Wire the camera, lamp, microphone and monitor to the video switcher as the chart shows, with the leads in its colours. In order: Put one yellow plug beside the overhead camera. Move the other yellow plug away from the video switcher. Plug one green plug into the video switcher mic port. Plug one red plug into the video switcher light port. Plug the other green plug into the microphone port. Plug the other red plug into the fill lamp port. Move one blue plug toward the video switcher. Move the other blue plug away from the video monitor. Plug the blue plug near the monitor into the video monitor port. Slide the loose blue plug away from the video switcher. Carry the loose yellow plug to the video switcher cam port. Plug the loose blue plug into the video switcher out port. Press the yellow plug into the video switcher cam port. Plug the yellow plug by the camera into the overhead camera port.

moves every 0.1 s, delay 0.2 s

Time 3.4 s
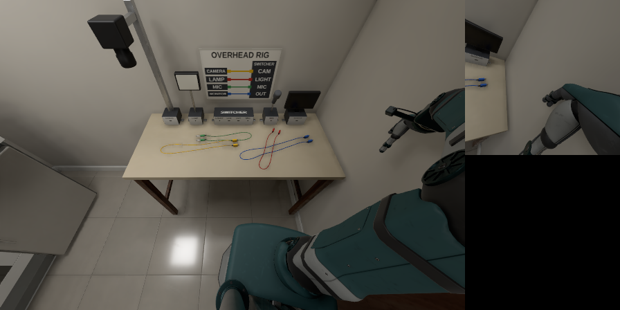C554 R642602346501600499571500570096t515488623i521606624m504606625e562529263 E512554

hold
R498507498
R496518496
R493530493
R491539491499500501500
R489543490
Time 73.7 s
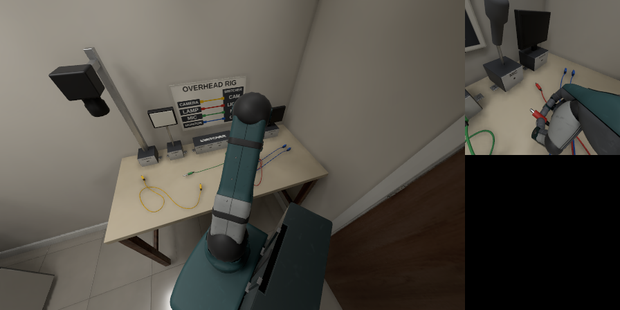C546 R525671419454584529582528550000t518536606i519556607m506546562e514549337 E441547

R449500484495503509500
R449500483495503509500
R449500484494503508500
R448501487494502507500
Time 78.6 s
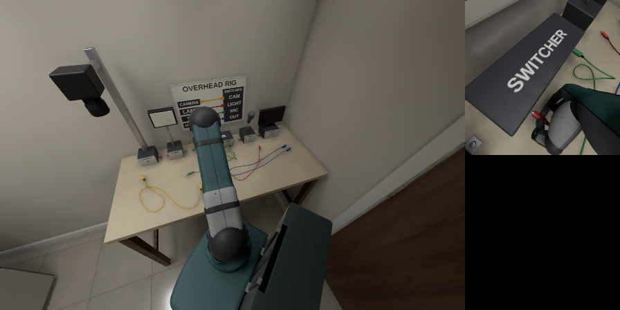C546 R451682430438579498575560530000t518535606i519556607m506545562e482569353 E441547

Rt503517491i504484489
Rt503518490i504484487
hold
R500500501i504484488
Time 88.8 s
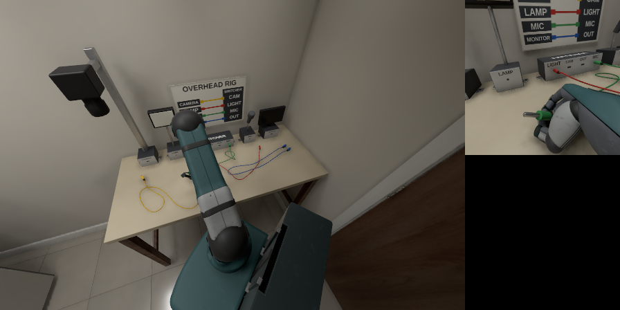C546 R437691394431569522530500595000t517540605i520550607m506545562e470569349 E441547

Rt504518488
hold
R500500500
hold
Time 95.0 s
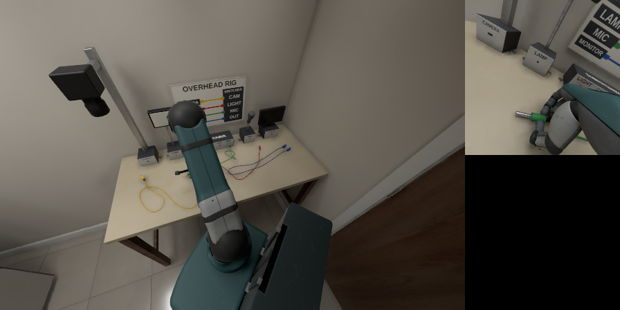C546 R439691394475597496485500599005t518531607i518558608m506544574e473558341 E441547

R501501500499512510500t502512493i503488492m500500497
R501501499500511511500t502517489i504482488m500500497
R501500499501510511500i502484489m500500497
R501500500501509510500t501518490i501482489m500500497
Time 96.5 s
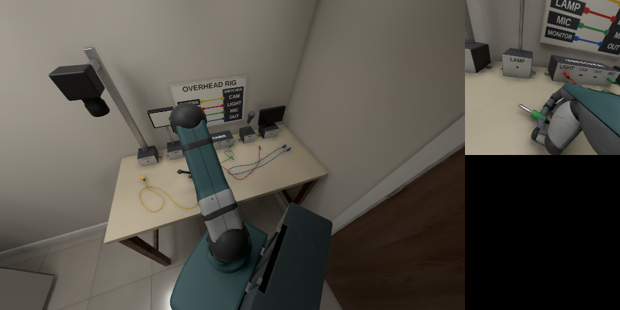C546 R439691394452587506512500599001t518535606i519557608m506545563e473561343 E441547

R499501501503507510500
R498501502504509513500
R498496503503509514500
R498487503503508513500
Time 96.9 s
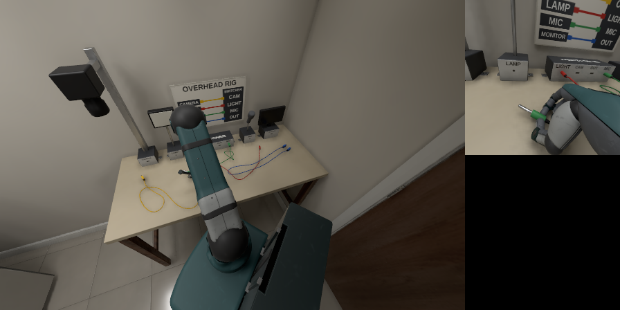C546 R438691395442580513521499598001t518535606i519557608m506545563e472564346 E441547

R500477504502507510500
R505469504501505505500
R517469503499505502500
R534476503496509500500
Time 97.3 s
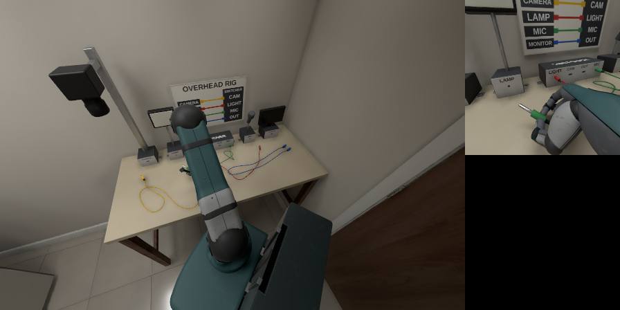C546 R438681396433571521531500595001t518535606i519557608m506545563e474560343 E441547

R548484503494512500500
R553488502494513500500
R555490502494514500500
R556492504494515500500
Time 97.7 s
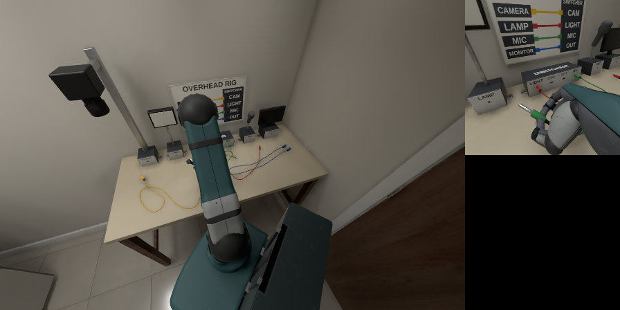C546 R456673398436572527545507589001t518535606i519557608m506545563e485550337 E441547

R556494506494515500500
R556495509494515500500
R557497512494515501500
R557499515495515501500
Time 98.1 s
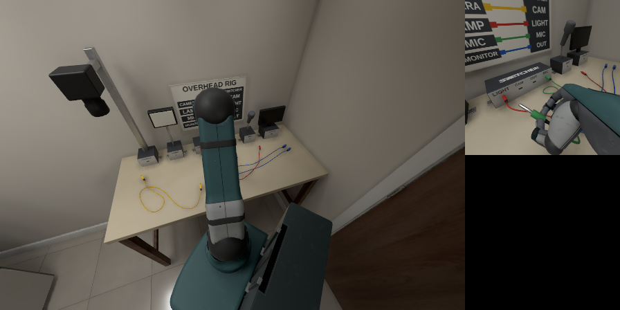C546 R479670401442574534563515576001t518535606i519557608m506545563e496545332 E441547

R557500516495515501500
R557500515494514501500
R557500515494514502500
R557501516494514502500
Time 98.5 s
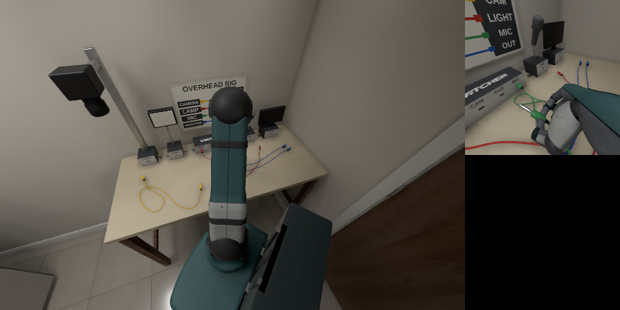C546 R502670408448576539577522559001t518535606i519557608m506545563e505545332 E441547

R556503519495513502500
R554504524495511502500
R550507529494510502500
R546509535495509503500
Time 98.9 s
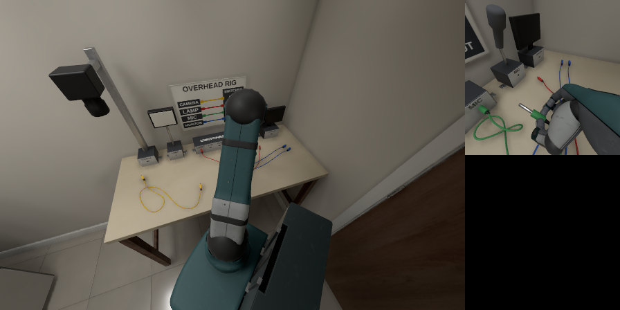C546 R524671417453577542586529542001t518535606i519557608m506545563e514548336 E441547

R539512537496507503500
R530514536496504502500
R519515533497502501500
R505515529499500501500
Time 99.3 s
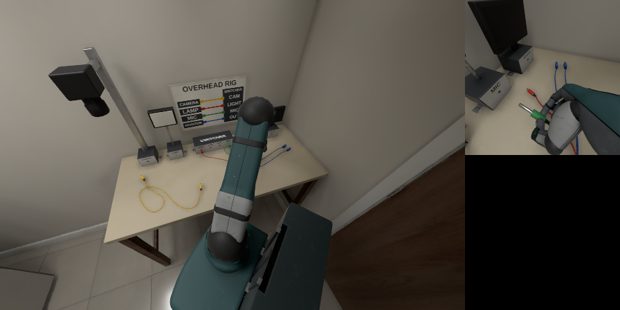C546 R540677435454579540588536530001t518535606i519557608m506545563e521559345 E441547

R497512521500498500500i504482487
R497507510
hold
hold
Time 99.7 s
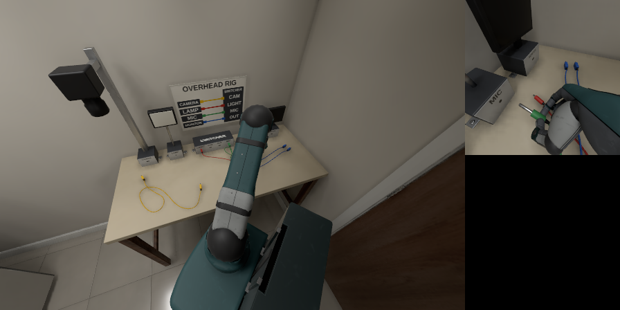C546 R540681442453579539588537531001t518535606i518557608m506545563e522567351 E441547

hold
hold
R499501506497498500500
R497502512494496500500
R496503516492495500500
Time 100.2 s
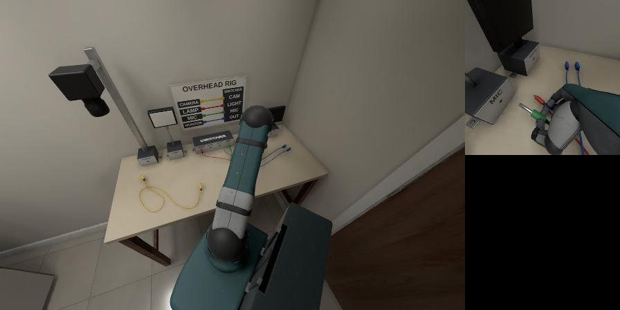C546 R540681442453579539588537531001t518535606i518557608m506545563e522567352 E441547

R496503516491494501500
R496503514492495501500
R496502512494496501500
R497501510497497500500
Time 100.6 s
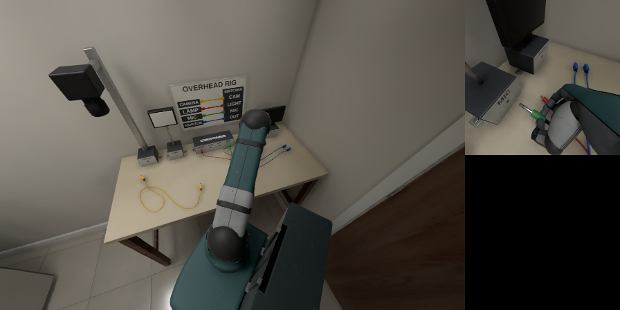C546 R538682448450583525585541533001t518535606i518557608m506545563e521574356 E441547

R498500507
R499499504
R499500501500500500500
R500500500
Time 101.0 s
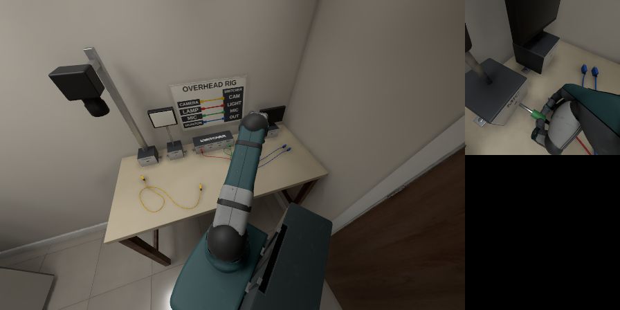C546 R537683452449584520584543534001t518535606i518557608m506545563e521577358 E441547

R500500500
hold
hold
R499501501
R499502502
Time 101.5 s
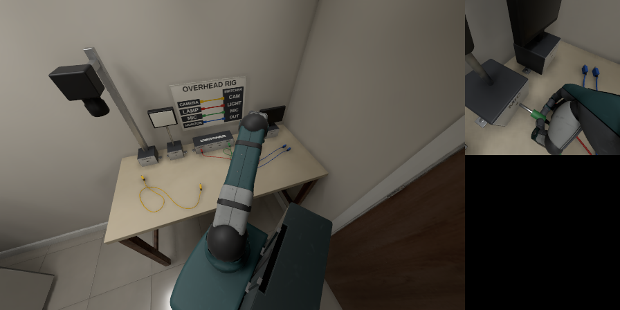C546 R537683452449584520584543534001t518535606i518557608m506545563e521577358 E441547

R499502502
R499501502
R499501502
R499501502500499500500
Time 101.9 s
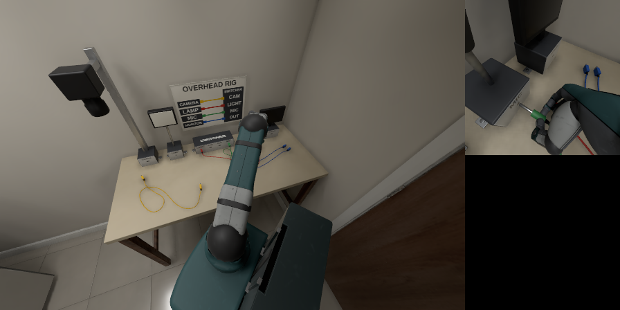C546 R536684453449584520584543534001t518535606i518557608m506545563e521578359 E441547

R499499502
R499497502
R500499501
R500502502
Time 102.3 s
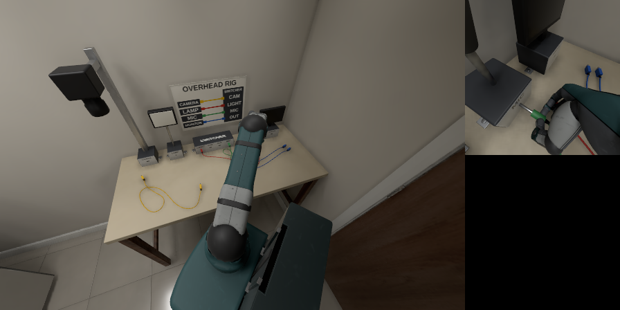C546 R536684454449584519583543535001t518535606i518557608m506545563e521579359 E441547

R499500502
R499498501
R499498501
R499500501
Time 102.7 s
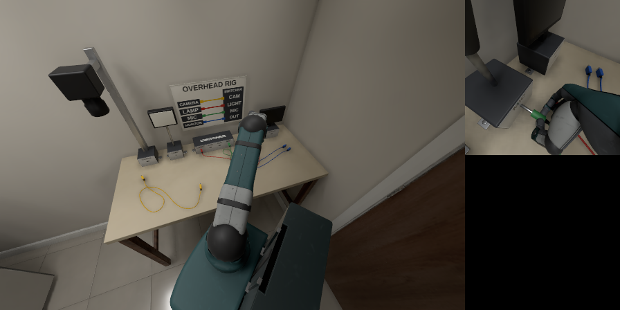C546 R536684454449584519583543535001t519535606i518557608m506545563e521579359 E441547

hold
hold
hold
R500498500
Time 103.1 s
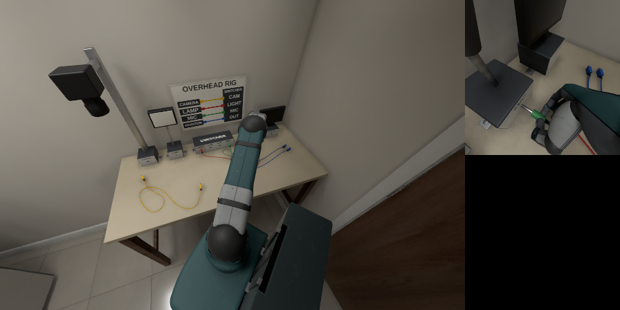C546 R536684454449584519583543535001t519535606i518557608m506545563e521580360 E441547

R500497501
R499497503
R498498505501499500500
R497499506504499499500
R497499507507499498500
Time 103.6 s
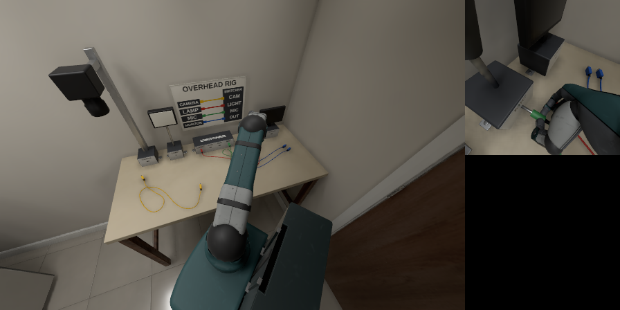C546 R536683455449584519583543535001t519535606i518557608m506545563e520580360 E441547

R497499508508499498500
R496499509507499498500t501517491i505481486
R496499509505499499500
R495499510
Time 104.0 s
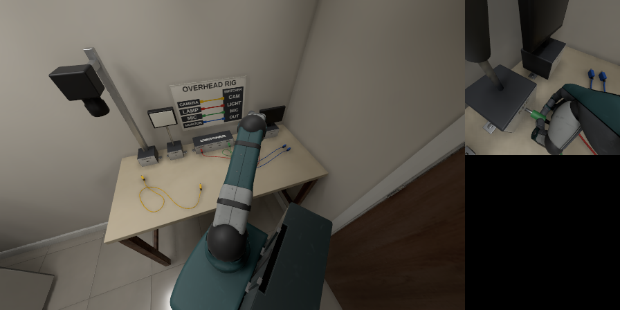C546 R535683458450583526584538539001t518534606i518557608m506545563e520579360 E441547

R494499511
R493499512t504518489i504482487
R493498513501498499500
R493499514
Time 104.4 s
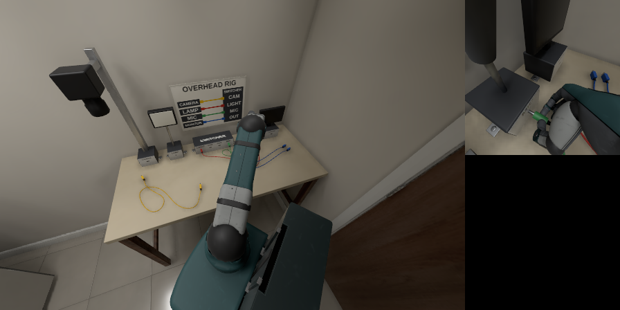C546 R534683460451582528584537540001t514535605i518557609m506545563e519580361 E441547

hold
hold
R497499505
R499499501
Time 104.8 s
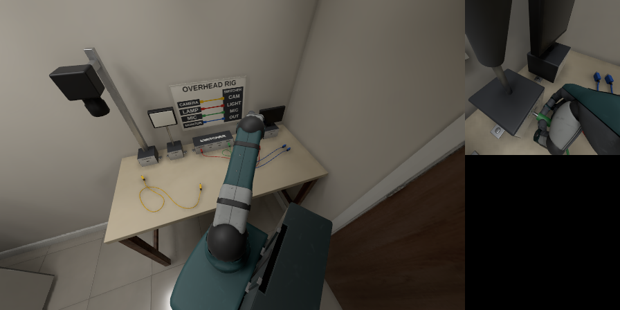C546 R533683462451582528584536541001t515535605i518558609m506545563e519582361 E441547

R500500499500500500500
R500500499
R500500499
hold
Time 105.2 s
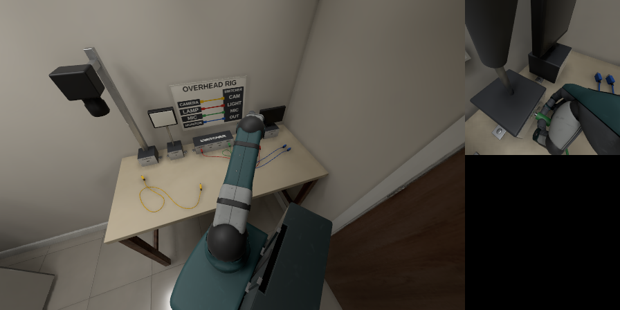C546 R533683462451583528584536541001t517535605i519558609m506545563e519581361 E441547

hold
R500500499
Rt502513493i503485490
Rt501505498i501495497
R499500500t500499500i500501500
Rt500496501i500503500
Rt500495501i500505500
Rt500492499i499510499m500499505
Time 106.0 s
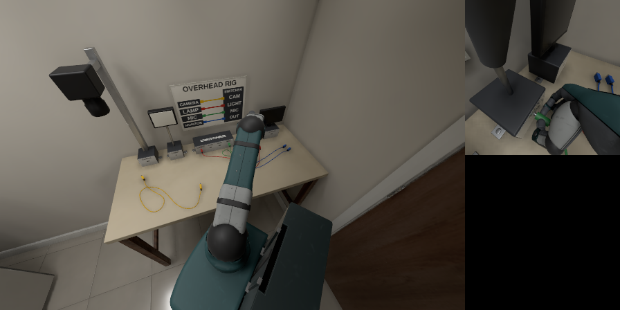C546 R533683462451583528584536541004t517533606i518559609m506545563e519581361 E441547

R500500500t500492500i499507499m500498507
Rt500497500m500499509
Rm500500506
Rt501502501i500499500m500501504
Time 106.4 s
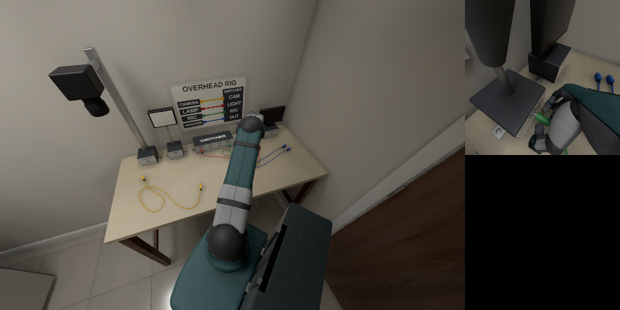C546 R533683462451583528584536541016t517525606i518568608m506543570e519581361 E441547

hold
Rt500501500
Rm500500501
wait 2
R502500495
R503500490500501500500
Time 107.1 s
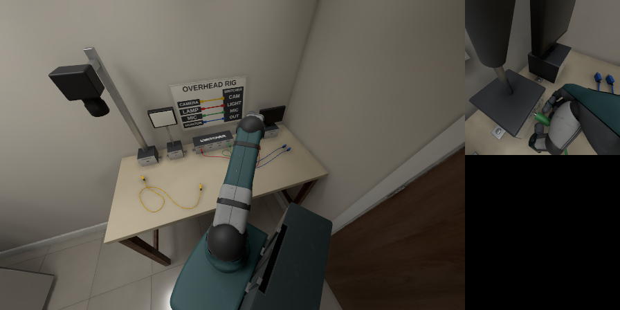C546 R533683461451583528584536541013t517527606i518567608m506544574e519581361 E441547

R504499488
R504500489500501500500
R502500493500501500500
R501500496
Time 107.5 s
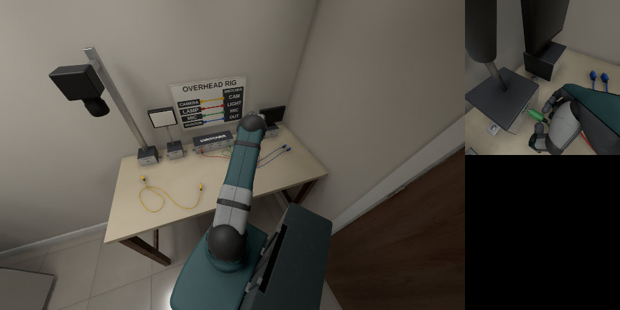C546 R535683457451582529584536540013t517527606i518567608m506544574e520578359 E441547

hold
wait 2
Rt500505500i500495500
hold
Ri500495500
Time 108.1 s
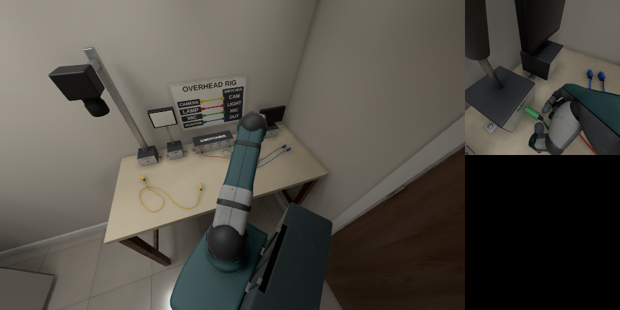C546 R535683456451582529584536540013t517527606i518567608m506544574e520577358 E441547

Ri501495500
Ri501495500
Rt501502500i501495500
Rt500503500i500495500
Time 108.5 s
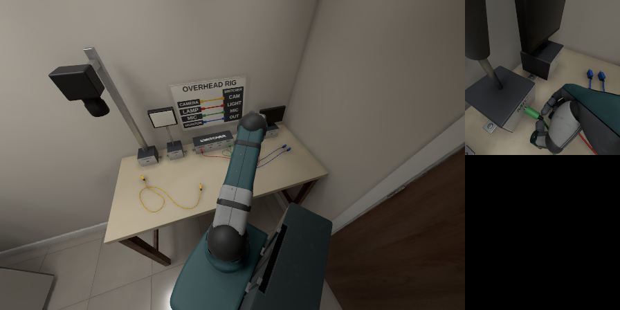C546 R535683456451583529584536540005t517532606i518560608m506544574e520577358 E441547

Rt500504500i500495500
Rt500504500i500499499
Rt500499500i500498499
Rt501506496i502491495m500500499
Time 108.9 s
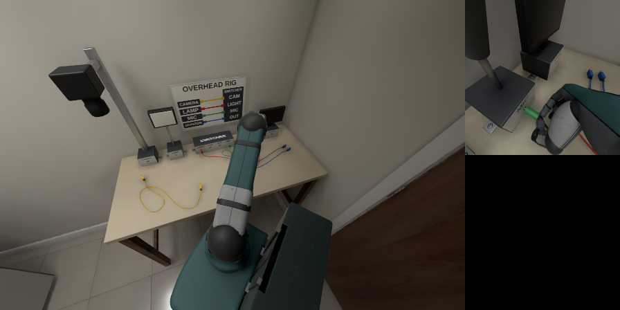C546 R535683456451583529584536540000t517535607i518556609m506544574e520577358 E441547

Rt502513492i504484490m500500497
Rt502514492
Rt501514492i503486490m500500497
Rt502516491i504484489m500500497
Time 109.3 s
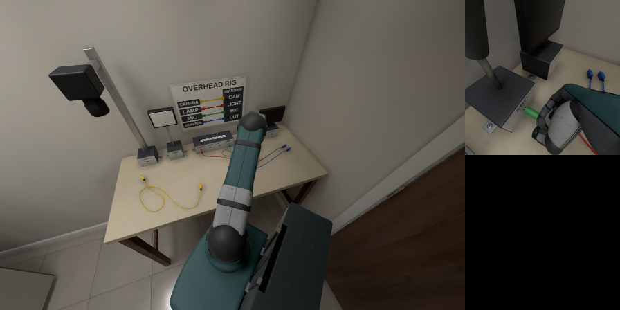C546 R535683456451583529584536540000t518537605i519553608m507544572e520577358 E441547

Rt502518489i504482487m500500497
Rm500500497
Rt502518489m500500497
Rt502519489i504481486m500500497
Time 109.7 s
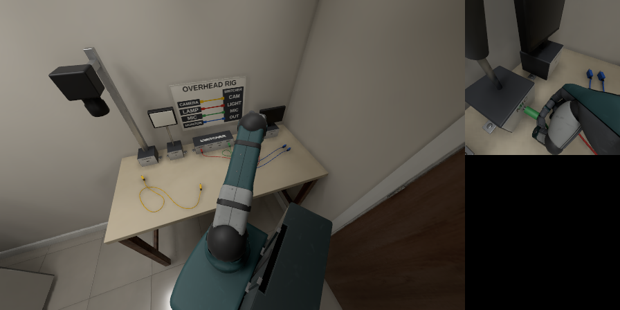C546 R535683456451583529584536540000t518537605i519553608m507544568e520577358 E441547

R499500501
R498500503t502519488m500500497
R497500505
R497499507
